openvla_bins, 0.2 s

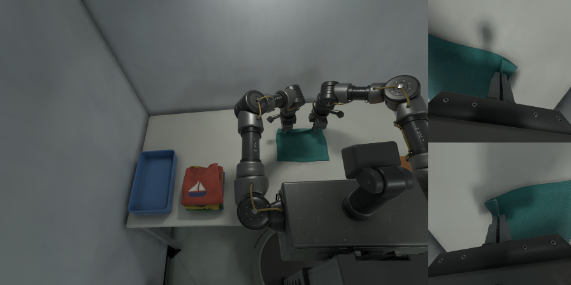R 522 -73 1214, 14 52 84, -2 85 -52, 3. L 369 -62 1233, 14 52 84, 2 -85 52, 3. Base. Camera 1074, -14 -55 -83

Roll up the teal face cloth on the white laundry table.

127 122 126 123 128 129 11 127 122 126 124 127 129 2 128 128 128
